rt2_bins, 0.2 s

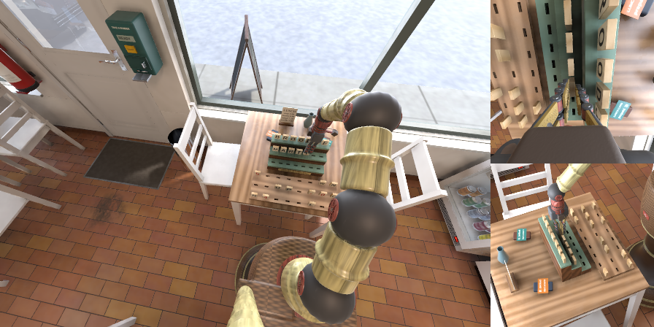R 699 -51 895, -1 0 -100, 100 0 -1, 11. Base. Camera 47 203 1757, 50 9 -86, 18 -98 0

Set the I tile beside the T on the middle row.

0 128 128 124 128 128 128 255 128 128 128
